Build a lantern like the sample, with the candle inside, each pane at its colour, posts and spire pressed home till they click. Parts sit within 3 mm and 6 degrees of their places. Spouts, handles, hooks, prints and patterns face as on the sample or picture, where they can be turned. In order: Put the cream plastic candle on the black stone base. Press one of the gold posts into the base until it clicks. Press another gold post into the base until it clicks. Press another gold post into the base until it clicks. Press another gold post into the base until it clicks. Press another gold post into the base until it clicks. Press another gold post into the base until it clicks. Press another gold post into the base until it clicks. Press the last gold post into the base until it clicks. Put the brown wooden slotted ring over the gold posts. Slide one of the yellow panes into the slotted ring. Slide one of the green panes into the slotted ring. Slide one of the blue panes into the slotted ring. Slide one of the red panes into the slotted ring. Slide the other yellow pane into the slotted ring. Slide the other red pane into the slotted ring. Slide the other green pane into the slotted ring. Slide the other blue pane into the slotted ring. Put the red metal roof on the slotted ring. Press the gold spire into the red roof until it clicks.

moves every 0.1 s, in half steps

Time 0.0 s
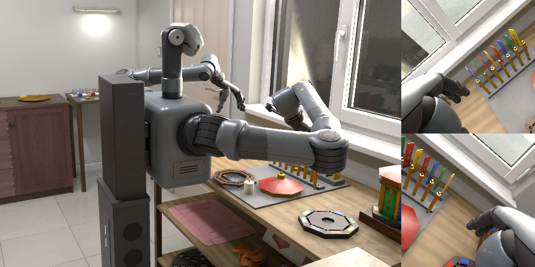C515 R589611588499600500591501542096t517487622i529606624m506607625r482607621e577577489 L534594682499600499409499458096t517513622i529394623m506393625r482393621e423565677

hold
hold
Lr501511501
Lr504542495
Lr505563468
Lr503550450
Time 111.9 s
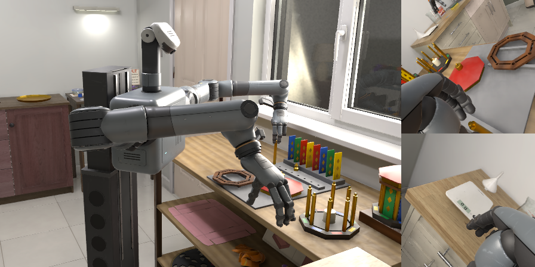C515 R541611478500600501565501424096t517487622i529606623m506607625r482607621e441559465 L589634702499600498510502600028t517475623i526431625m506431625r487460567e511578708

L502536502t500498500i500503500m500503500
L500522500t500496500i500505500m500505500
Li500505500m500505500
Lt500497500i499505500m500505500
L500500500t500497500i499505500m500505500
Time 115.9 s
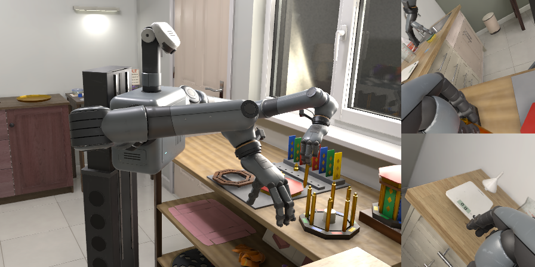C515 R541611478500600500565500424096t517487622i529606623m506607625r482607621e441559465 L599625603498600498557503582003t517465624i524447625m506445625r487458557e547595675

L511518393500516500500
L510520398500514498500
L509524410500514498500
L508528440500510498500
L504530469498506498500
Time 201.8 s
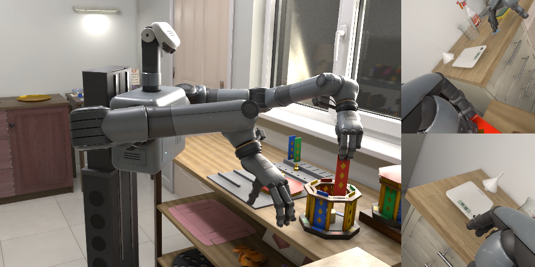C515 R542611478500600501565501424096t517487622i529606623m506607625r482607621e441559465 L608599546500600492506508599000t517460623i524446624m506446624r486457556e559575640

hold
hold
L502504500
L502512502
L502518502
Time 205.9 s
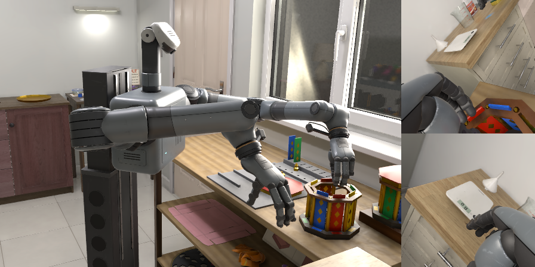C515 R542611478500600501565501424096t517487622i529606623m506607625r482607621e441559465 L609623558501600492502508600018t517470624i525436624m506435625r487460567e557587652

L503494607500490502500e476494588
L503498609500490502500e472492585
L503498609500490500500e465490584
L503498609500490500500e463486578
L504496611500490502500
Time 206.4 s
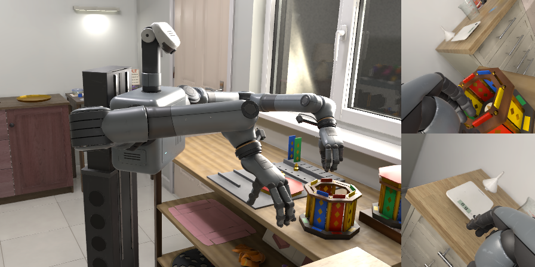C515 R542612478500600501565501424096t517487622i529606623m506607625r482607621e441559465 L610623588502600491492509599018t517470624i525436624m506435625r487460567e548585676

L502498611500490502500
L502498611500490500500
L503498609500490500500
L503498609500490502500
L503498609500490502500e456474543
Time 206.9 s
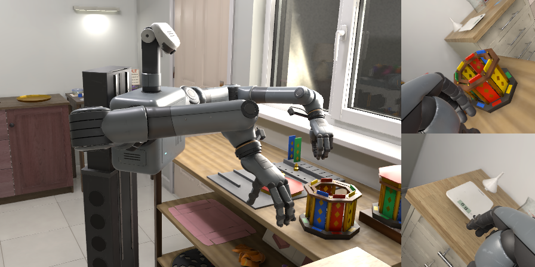C515 R542611478500600501565501424096t517487622i529606623m506607625r482607621e441559465 L612622618502600491482509598018t517470624i525436624m506435625r487460567e535580692

L503498609500490500500e457470538
L503496609500490500500e458470532
L504498611500490502500e461472526
L503498609500490502500
L503498609500490500500
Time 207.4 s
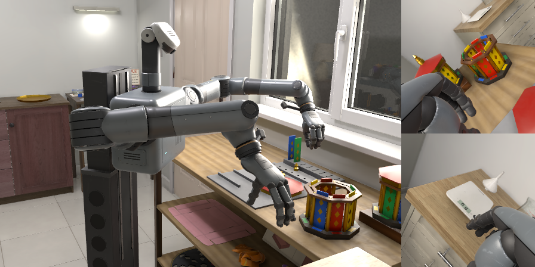C515 R542611478500600501565501424096t517487622i529606623m506607625r482607621e441559465 L613621647503599490473510596018t517470624i525436624m506435625r487460567e524572701

L504498611500490500500
L501498609500490500500
L501498609500490502500
L503498609500490502500
L503498609500490500500
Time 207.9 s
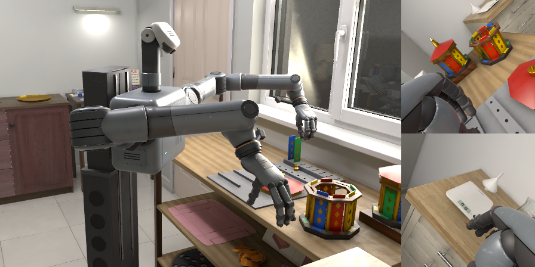C515 R542611478500600501565501424096t517487622i529606623m506607625r482607621e441559465 L614621677504599490464511593018t517470624i525436624m506435625r487460567e519569703

L504498611500490500500
L501498609500490502500
L502504599500490502500e519512489
L502510585502492500500
L502518556502494500500
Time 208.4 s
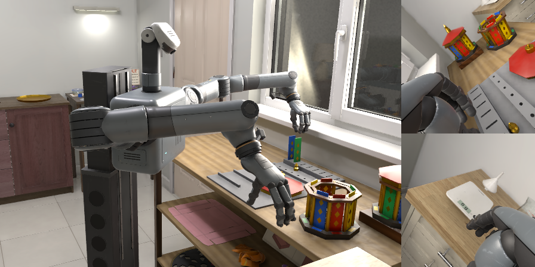C515 R542611478500600501565501424096t517487622i529606623m506607625r482607621e441559465 L615622704505599490456511589018t517470624i525436624m506435625r487460567e523572702

L500524530
L500516512
hold
L500500498
L500500498500498500500
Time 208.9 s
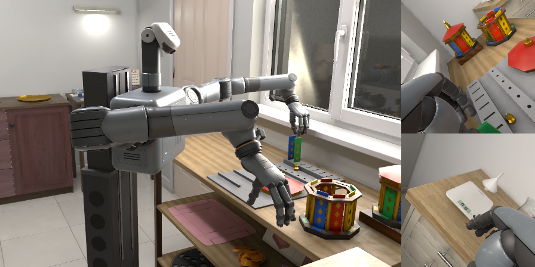C515 R542611478500600501565501424096t517487622i529606623m506607625r482607621e441559465 L615625706504599490455511589018t517470624i525436624m506435625r487460567e524574701

hold
hold
L502516500
L502532498
L502536498
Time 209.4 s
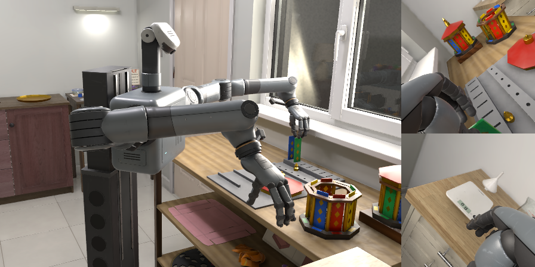C515 R542611478500600501565501424096t517487622i529606623m506607625r482607621e441559465 L615629706504599490455511588018t517470624i525436624m506435625r487460567e524576701

L502528498t500497500i500502500m500503500
L502516498t500495500i500504500m500505500
L500506498t500495500i500504500m500505500
L500502500t500495500i500505500m500505500
Lt500496500i500505500m500505500
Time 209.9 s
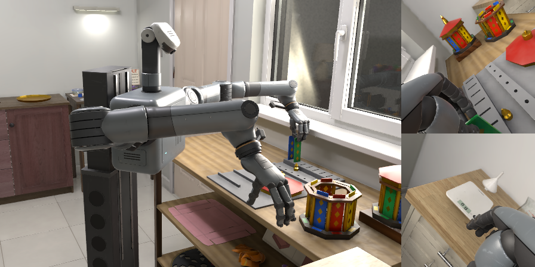C515 R542611478500600501565501424096t517487622i529606623m506607625r482607621e441559465 L616633705504599490455511588006t517464624i525441625m506442625r487460567e525578701

Lt500496500i500505500m500505500
Lt500495500i500505500m500505500
Lt500500499i500505500m500501500
Lt501489496i500505498m500505497r500500499
L500500500t503477490i499510495m500510494r500500497
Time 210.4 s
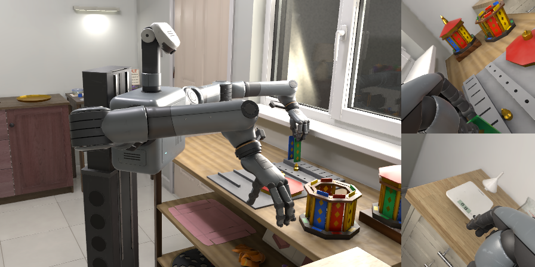C515 R542611478500600501565501424096t517487622i529606623m506607625r482607621e441559465 L616633705504599490455511588000t517462623i524446625m506446624r487460566e525578701

Lt504469485i499513493m500513492
L500496500t504471486r500500497
L498482502i499514494m500513493r500500497
L496466503r500500497
L496460503r500500497
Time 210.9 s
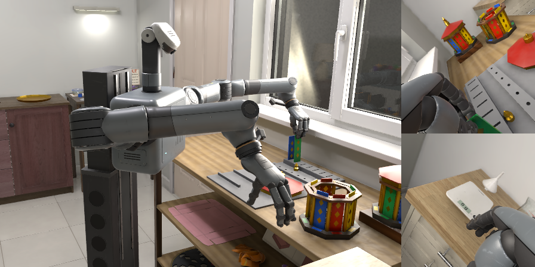C515 R542611478500600501565501424096t517487622i529606623m506607625r482607621e441559465 L615628706505599490455511588000t516460623i524445624m506446624r487460561e524576701

L498462502
L498476502i499515493r500499497
hold
L500500500
Lr500499499
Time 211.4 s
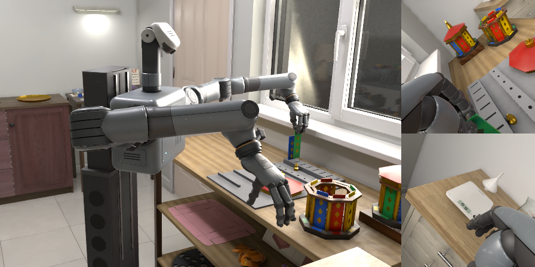C515 R542611478500600501565501424096t517487622i529606623m506607625r482607621e441559465 L615624706505599490455511588000t516460623i524446624m506446624r487459558e524574701

hold
Le502486498
Le501478496
Le503478495
Le507480495
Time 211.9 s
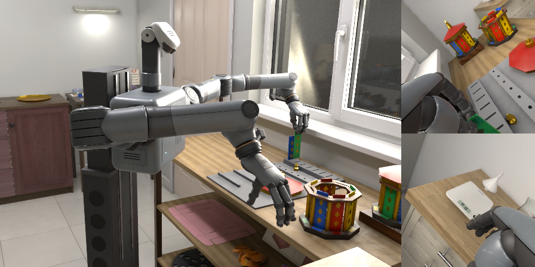C515 R542611478500600501565501424096t517487622i529606623m506607625r482607621e441559465 L615624706504599490455511588000t516460623i524446624m506446624r487458557e525571700

Le503480493
Le505482495
Le505482493
Le507484493
Le507484493
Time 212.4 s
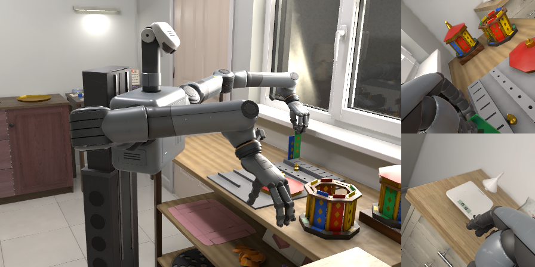C515 R542611478500600501565501424096t517487622i529606623m506607625r482607621e441559465 L615624706504599490455511588000t516460623i524446624m506446624r487458557e526566699

L498500500
Le509484493
hold
Le509486491
Le509486491
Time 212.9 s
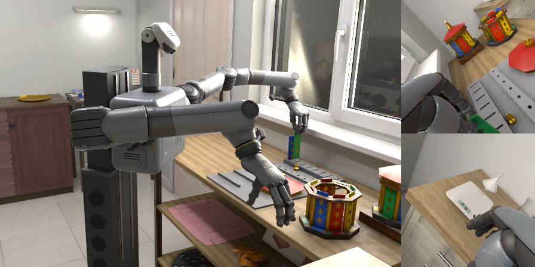C515 R542611478500600501565501424096t517487622i529606623m506607625r482607621e441559465 L615624706505599490455511588000t516460623i524446624m506446624r487458557e528562697

L500500500e512484488
Le511490490
hold
hold
hold
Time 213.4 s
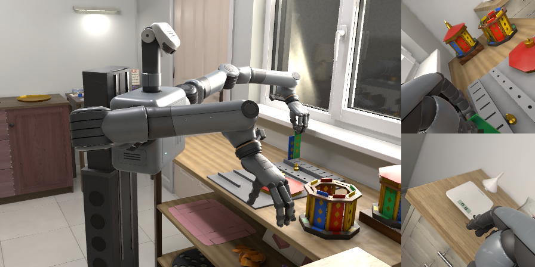C515 R542611478500600501565501424096t517487622i529606623m506607625r482607621e441559465 L615624706504599490455511588000t516460623i524446624m506446624r487458557e530560695

L498484488498496500500
L496470470498492500500
L490464441500486500500
L486466413502482500500t505472487r500499499
L483470397500480500500
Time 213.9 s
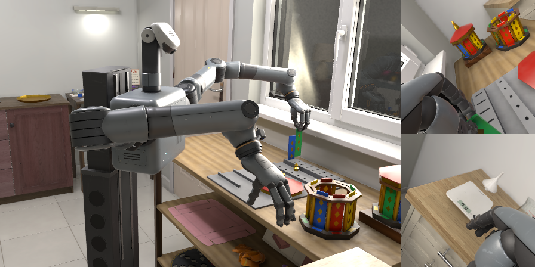C515 R542611478500600501565501424096t517487622i529606623m506607625r482607621e441559465 L613616692505599491444510583000t517460623i524445624m506446624r486457557e517555701

L484474389500478500500
L484478389500478500500
L484476387498478500500
L482476387498478500500
L482478389498478500500
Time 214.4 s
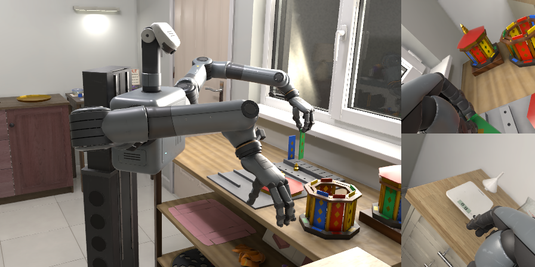C515 R542611478500600501565501424096t517487622i529606623m506607625r482607621e441559465 L608610662507600493428510569000t517460623i524445624m506446624r486457556e504554706

L484478389498476500500
L484478389498476502500
L484476389500478502500
L484478391500478500500
L484478391498476500500
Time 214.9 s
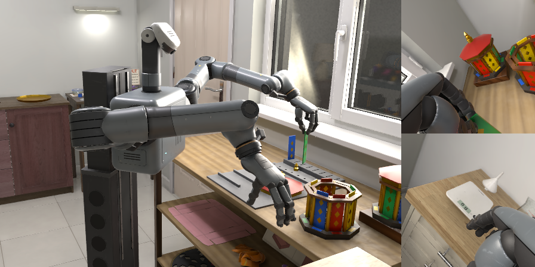C515 R542611478500600501565501424096t517487622i529606623m506607625r482607621e441559465 L603604632507600495415509552000t517460623i524445624m506446624r486457556e508553704

L484476391498476500500
L484476391498476500500
L484476391498476500500
L484476391500478502500e580490448
L484478389500478502500e582484436
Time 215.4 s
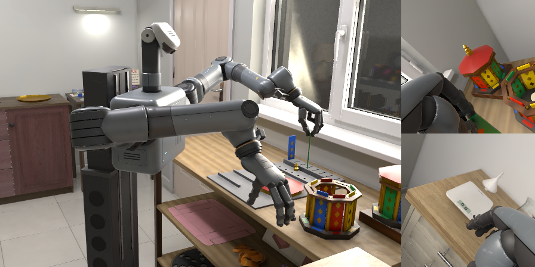C515 R542611478500600500565500424096t517487622i529606623m506607625r482607621e441559465 L599597603507600497406508533000t517460623i524445624m506446624r486457556e526552695

L484480389500476500500
L484482389498476500500
L484486389498478500500
L483494391500478500500e564486394
L484502401500480500500e548484398
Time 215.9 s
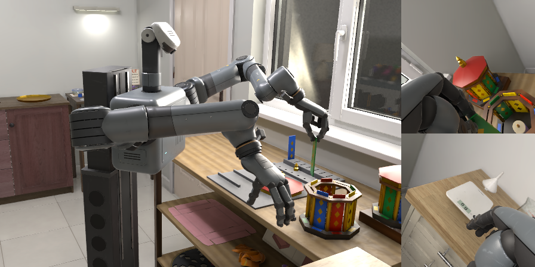C515 R542611478500600500565500424096t517487622i529606623m506607625r482607621e441559465 L594594573508600499401508512000t517460623i524445624m506446624r486457556e546548670

L486510417500484500500
L493522449500488500500
L497528476
L499520496498498500500
hold
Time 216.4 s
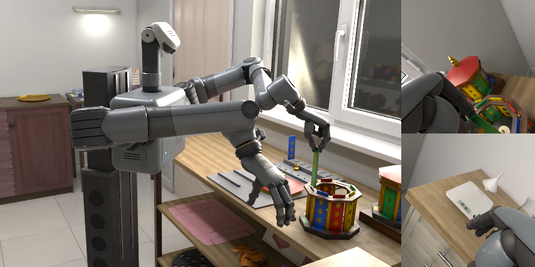C515 R542611478500600501565501424096t517487622i529606623m506607625r482607621e441559465 L593599563507600499400507504000t517460623i524445624m506446624r486457556e552549656

hold
hold
L498506498502502500500
L498514498
L500522498502502502500
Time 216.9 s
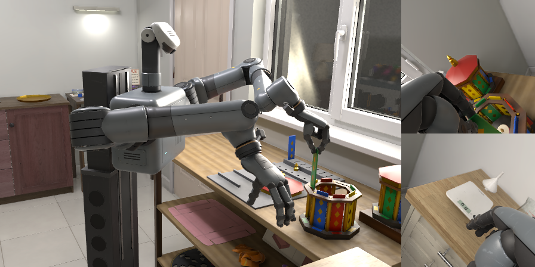C515 R542611478500600501565501424096t517487622i529606623m506607625r482607621e441559465 L592601563507600500400507505000t517460623i524445624m506446624r486457556e552549656

L500522500
L500514500
hold
hold
Lt505473488i499516493
L500502502
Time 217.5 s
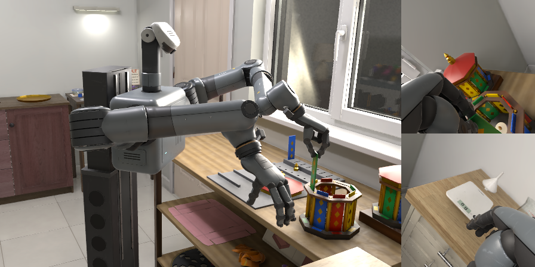C515 R542611478500600501565501424096t517487622i529606623m506607625r482607621e441559465 L592604563507600500400507505000t517460623i524445624m506446624r486457556e553551656

L500518502
L500538500
L500556500
L500566500498500498500e508524497
L500572500e508526497
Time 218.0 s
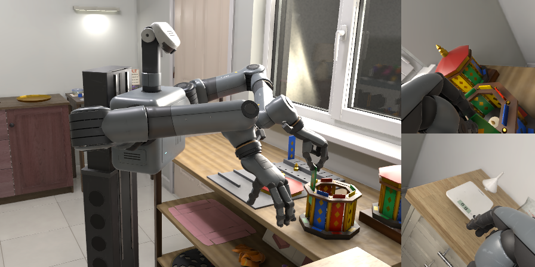C515 R542611478500600501565501424096t517487622i529606623m506607625r482607621e441559465 L593617563507600500400507505000t517460623i524445624m506446624r486457556e554555656

L500568500e508526497
L500560502
L500546502
L500534500
L500524500
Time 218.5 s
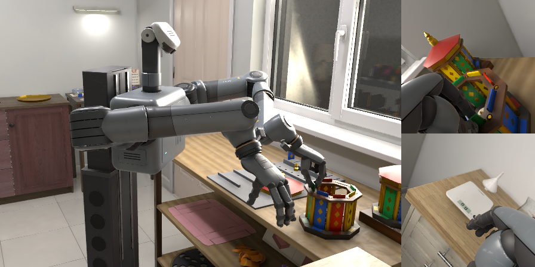C515 R542611478500600501565501424096t517487622i529606623m506607625r482607621e441559465 L593630563507600499400507505000t517460623i524445624m506446624r486457556e556562654

L500512500500498500500
hold
L500504500500500500500
hold
Lt504478490i499514494m500511494
L498502502t501491497i500505498m500504498
Lt500501500i500499500m500499500
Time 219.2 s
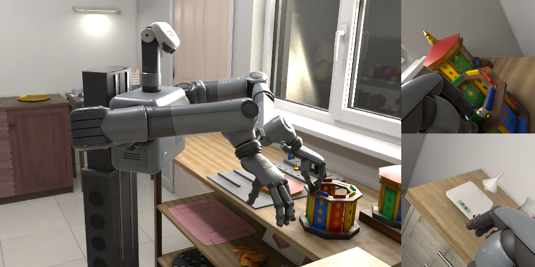C515 R542611478500600501565501424096t517487622i529606623m506607625r482607621e441559465 L592631563508600499400508505000t517460623i524445625m506445624r486457556e556563654

Lt500501500i500499500m500499500
Lt500502500i500499500m500499500
Lt500502500i500498500m500498500
Lt500506500i500495499m500495499r500500501
Lt500510501i501493500m500493500r500501505
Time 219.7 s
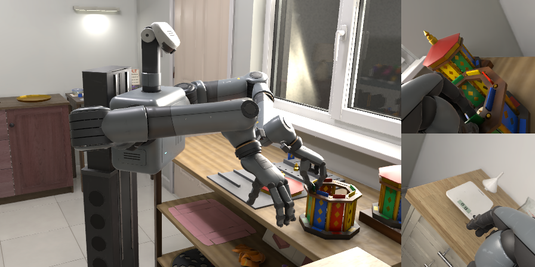C515 R542611478500600501565501424096t517487622i529606623m506607625r482607621e441559465 L592631563508600499400508505006t517463623i525440624m506440624r486457557e556563654

Lt500511501r500503506
L500502500t499511501r500502507
Lt499510501r500501505
L498500500r500500504
L498486500
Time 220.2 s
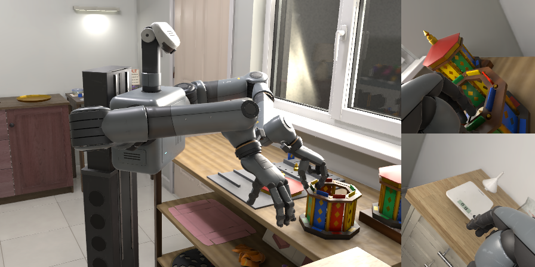C515 R542611478500600501565501424096t517487622i529606623m506607625r482607621e441559465 L592631563507600499400507505023t516475624i525436625m506436625r487460566e556563654

L501468504t500499500
L503462520500492500500t500496500
L504466542500482500500t500495500
L506480568498472502500e485482536
L510490585498466502500e480484547
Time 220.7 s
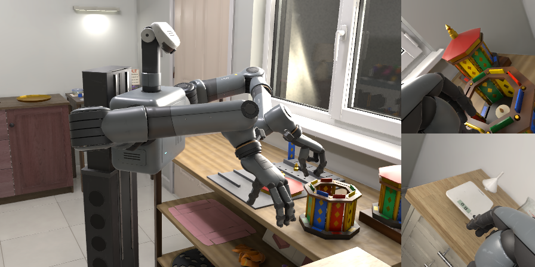C515 R542611478500600501565501424096t517487622i529606623m506607625r482607621e441559465 L594623574507600499401507489019t517471624i525436625m506436625r487460566e554559660

L511496593500462500500e480492547
L512498595500462500500e478496548
L512498595500462502500e477496548
L510500596500462502500e474496546
L510500596500462502500e472494546
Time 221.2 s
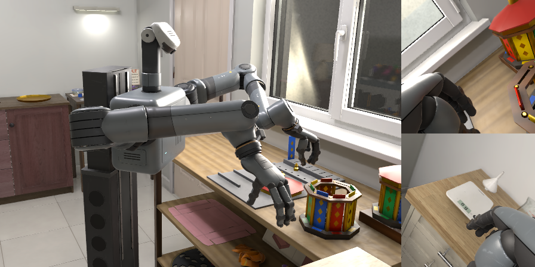C515 R542611478500600501565501424096t517487622i529606623m506607625r482607621e441559465 L597622600506600501411506455018t517471624i525436625m506436625r487460566e547557674

L511498593500464502500
L511498593498464502500
L511498593498462502500
L512498595500462500500
L512498595500462500500
